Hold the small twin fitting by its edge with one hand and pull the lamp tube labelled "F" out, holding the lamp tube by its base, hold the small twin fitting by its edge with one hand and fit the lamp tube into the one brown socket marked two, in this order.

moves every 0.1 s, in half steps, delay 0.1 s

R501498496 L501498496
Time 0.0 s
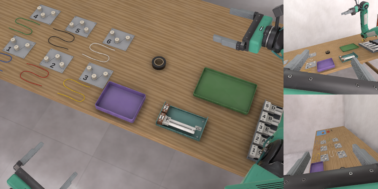C558 R556697433415516550551497586110e640772415 L440721335558508581575535443110e442790244

R495506493499500496500 L514504502498498500500
R488522488495500491500 L535512511494498501500
R478538481492498485500 L560524521490496501500
R471554474489498478500 L579532529486494500500
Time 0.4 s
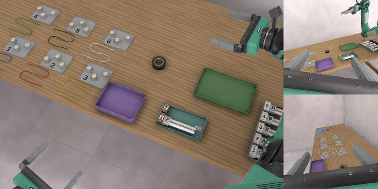C558 R554701432416521550550497586110e640771415 L445723337557511582575534443110e442790244

R468562471487498476500 L590538533484492502500
R466566471488498474500 L594540534484492502500e513516510
R466566471488498474500 L594542534482492501500e514516516
R466566471486498474500 L594542534482492501500
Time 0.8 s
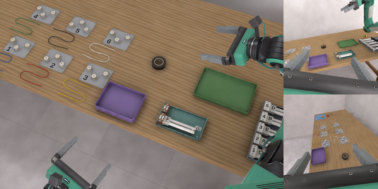C558 R547714426421540546548496587110e643767415 L463732344552521583578528444110e445794244

R468564471486498474500 L592540533484492502500
R470564471488498474460 L592542533484492500460
R470564471487498476460 L592542533482492499460
R470566471485498476460 L590544533482492501460e519506549
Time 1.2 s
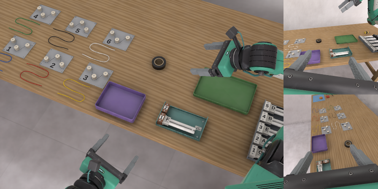C558 R540728421429558540547495588086e647757416 L483741352547532582581521446086e447796249

R470566471486496474476 L590544533484492502460
R472564472488496474500 L590546533484492502460
R472564472487498476500 L590546533482492501478
R474566472487498476500 L588548533482492501500
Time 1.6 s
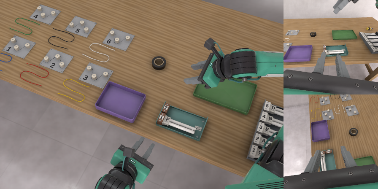C558 R534743416441574533544496590051e649740418 L502751360542543580584515448022e452797259

R473566474485498476500e478356499 L588550533484492502500
R475566474485496476500e456362498 L588550533484492502500
R475568474486496474500e439378503 L586552534482492501500
R477568477485496476500 L584556534482492499500
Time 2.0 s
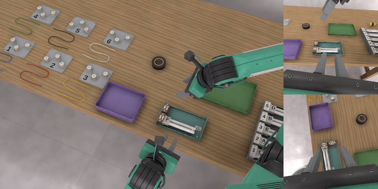C558 R528758411455586524543497590051e645711418 L520761367536553576587510452022e460798273

R477568477485498476500 L582560534482492499500
R481568477487498476500 L578562533484492502500e560514547
R485568480487496476500 L574566533484492502500
R488570484485496476500 L568574532482492501500
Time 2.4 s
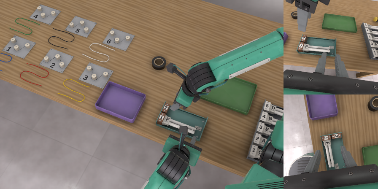C558 R524773407472595514541498591051e628692420 L537775375532563571590504456022e471801284

R492562487487498478500 L553572528484494502500
R495550491490498482500 L534562519488496500500
R499530494495498489500 L517540508494496499500
L506516503498498500500
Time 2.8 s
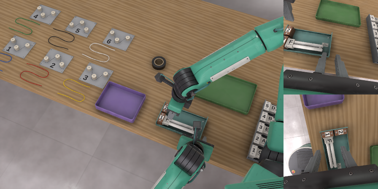C558 R523785406486599506539500592051e611688422 L547789381528570565592500460022e480803289

R501500496500500500500
hold
hold
hold
R501496496 L501498496
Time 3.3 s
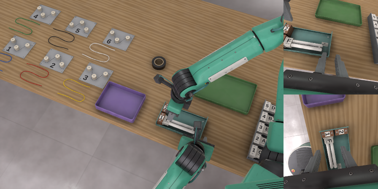C558 R523786406487599506539500592051e609688422 L547790381528571565592500460022e481804288

R501494494 L501496494
hold
hold
hold
R496520497 L501514506
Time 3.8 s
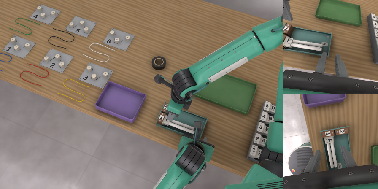C558 R523786405487599506539500592051e609688422 L547790381528571565592500460022e481804288

R492542497 L504532517
R490556499 L505542523
R488556498500502500500e460522514 L507542523
R490550497 L509538521
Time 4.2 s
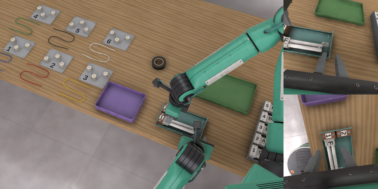C558 R521793405487599506539500592051e604689424 L548795384528571565592500460022e482805287

R494542497 L507532519
R496530497 L506522513
R498520498 L505516507
R498510498 L503508505
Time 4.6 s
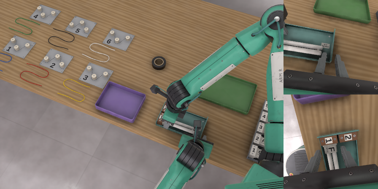C558 R520803405488599506540500592051e597692426 L549803388528571565592500460022e484806287

R500504498 L502504502
hold
hold
R500498498500500500460 L501498496500500500478
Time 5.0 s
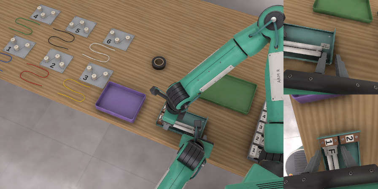C558 R520804405487599506540500592051e596693426 L550804389528571565592500460022e484807287

R500498498500500500460
R500498498500500500460
hold
hold
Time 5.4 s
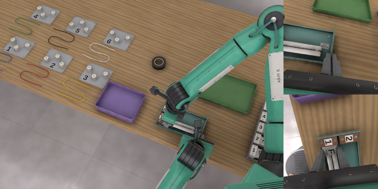C558 R520804405487599506540500592031e596693426 L550804389528571565592500460002e484807287

hold
R507498495
R511498493
R513498492
R516498490
R518498488
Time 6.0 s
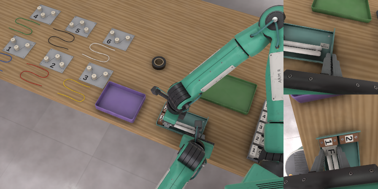C558 R521804405486599506540500592031e598693426 L551804389529571564591500460002e485807287

R518498488
hold
hold
hold
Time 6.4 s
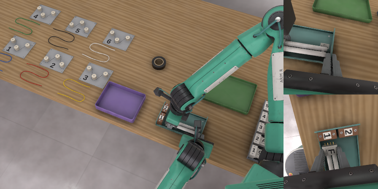C558 R523804404487599506540500592031e599693426 L550804389528571565592500460002e484807287

R505498511
R511498524
R515496536
R514496540
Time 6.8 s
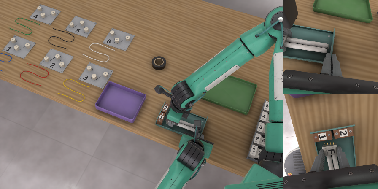C558 R524804407487599505540500592031e602694426 L550804389528571565592500460002e484807287

R511498538
R506498529
R504498515
hold
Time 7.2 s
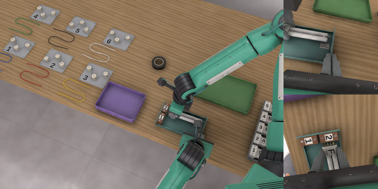C558 R526804415487599505540500592031e608696426 L550804389528571565592500460002e484807287

hold
hold
R498496500
R496496501
R494496501
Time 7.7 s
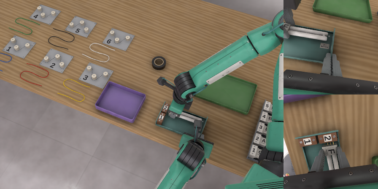C558 R526804415487599506540500592031e608696426 L550804389528571565592500460002e484807287

R494496499
R494496499
R492496501
R488496502
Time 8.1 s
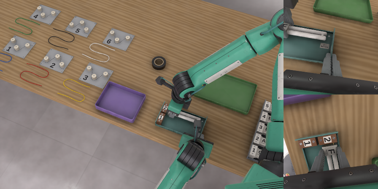C558 R525804416488599505540500592031e607696426 L549804389528571565592500461002e484807287

R485496504
hold
R491496505
hold
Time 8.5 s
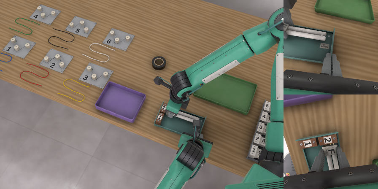C558 R524804416489599505540500592031e605695426 L549804390527571565592500461002e484807287

hold
R491496507
R487496506
R487496506
hold
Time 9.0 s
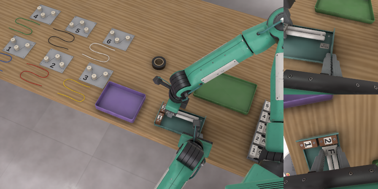C558 R523804416489599505540500592031e604695426 L549804390527571565592500462002e484807287

hold
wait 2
R487496508
R482496510
hold
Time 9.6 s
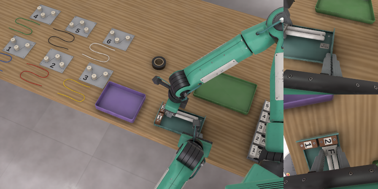C558 R523804416489599504539500592031e603695427 L548804390527571565592500462002e484807287

hold
hold
R500496502
R508496499
R513496496
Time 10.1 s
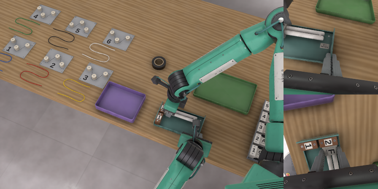C558 R522804416489599505539500592031e603695426 L548804390527571566592500462002e484807287

R513496494
R509498495
hold
hold
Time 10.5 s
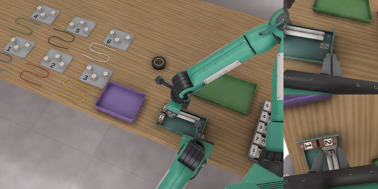C558 R525804416487599506540500592031e606696426 L550804389528571565592500460002e484807287

R503496496
R503496496500500500521 L498498500500500500520
hold
L500498498
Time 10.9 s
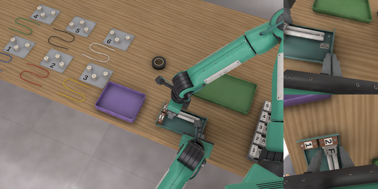C558 R525804416487599506540500592052e606696426 L550804389529571565592500460002e484807287

hold
hold
hold
hold
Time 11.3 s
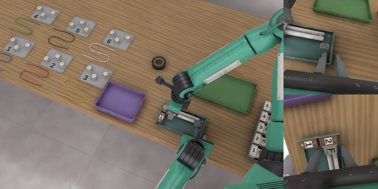C558 R525804416487599506540500592052e606696426 L550804389529571565592500460022e484807287

hold
R501496496 L501496496
R503484496 L497486492e502500500
R505468497 L494474485e498498500
R507448495 L492458475e492494503
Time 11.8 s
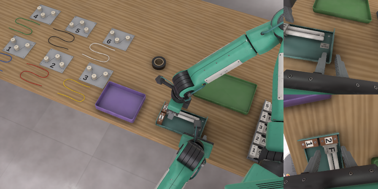C558 R525802416487599506540500592052e607695426 L549803388529571565592500460022e484807287

R509430495500500500525 L486444468500500500540
R509410495 L485426462500500500540
R509396495e547482482 L484414459500500502540e465460521
R507396495e541484484 L487412464500500500531e454444528
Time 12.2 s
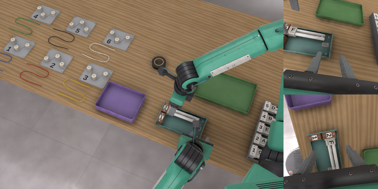C558 R526787415487599505540500591077e615692423 L547790382529571565592500460057e482804288

R507410495 L488422470e462448527
R505446497 L493452481500500500500
hold
hold
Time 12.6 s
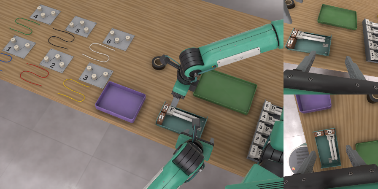C558 R527772415487599505540501592077e623689420 L544777377528571565592500460077e474795293

hold
hold
R501496496
hold
hold
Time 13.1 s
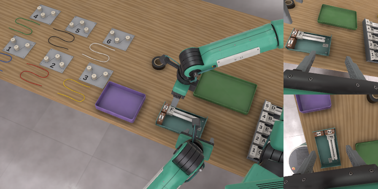C558 R527772415487599505540501592077e623689420 L544777377528571565592500460077e474795293

L500498498
hold
hold
hold
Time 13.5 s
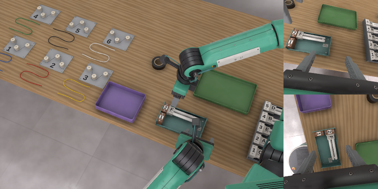C558 R527772415487599505540501592077e623689420 L544777377528571565592500460077e475795293

hold
hold
hold
hold
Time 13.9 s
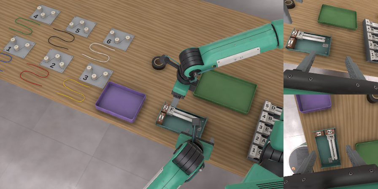C558 R527772415487599505540501592077e623689420 L544777377528571565592500460077e475795293

done
